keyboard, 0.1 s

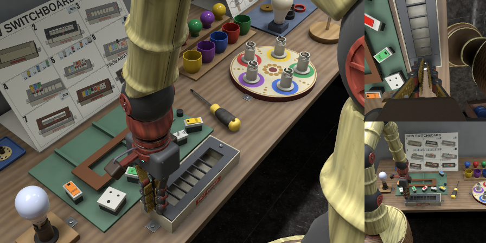R -59 694 504, 0 100 -1, 71 -1 -71, 8. Camera 1533, -1 68 73, 100 1 0

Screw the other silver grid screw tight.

> z14
